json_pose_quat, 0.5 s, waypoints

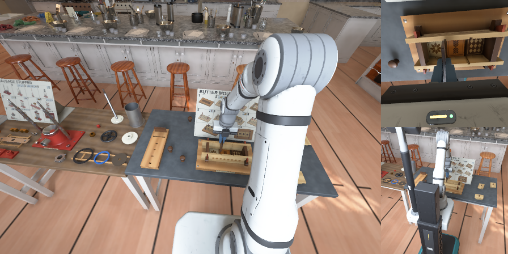R 509 36 947, 0 1 -100, -1 -100 -1, 5. Base. Camera 3 156 1563, 69 6 -72, 8 -100 0
{"arm": {"position": [0.509, 0.036, 0.947], "rotation": [0.004, -1.000, 0.006, -0.001], "gripper": 0.005}, "base": [0.000, 0.000, 0.000]}

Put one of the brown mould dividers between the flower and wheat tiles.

{"arm": {"position": [0.508, 0.033, 0.939], "rotation": [-0.001, -1.000, 0.014, -0.001], "gripper": 0.000}}
